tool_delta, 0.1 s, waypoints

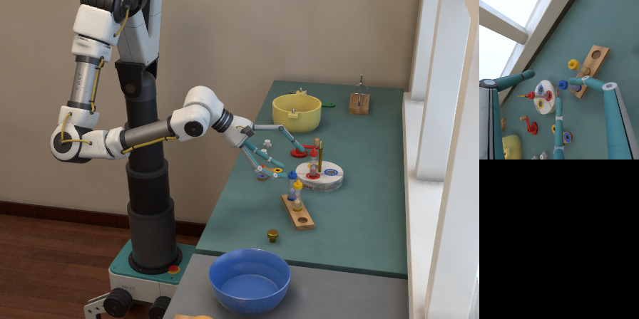R 115 805 1486, 76 64 6, -64 77 -5, 67, tips 0 -63 199, 25 14 199, -25 14 199. Base. Camera 927, 0 47 88, 100 1 0

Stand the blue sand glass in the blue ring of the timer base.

R500500521500501499499t500500500i500500500m500499500 B500500500
